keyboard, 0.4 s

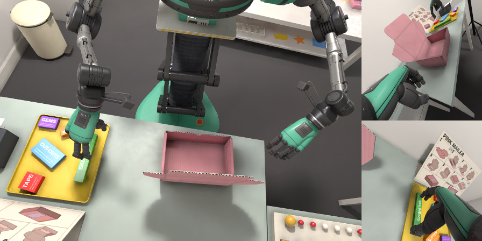R -192 653 223, 0 100 0, -39 0 -92, 80, tips 15 -1 124, 24 94 125, 6 94 125, -10 40 66, -21 39 60. L 387 673 240, -11 99 -9, 80 14 58, 26, tips 15 -26 125, 21 -68 125, 4 -67 126, -12 -67 121, -27 -70 109. Base. Camera 1524, 9 90 42, 99 -10 0

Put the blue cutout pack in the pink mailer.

R> a102 f3 s5 e8
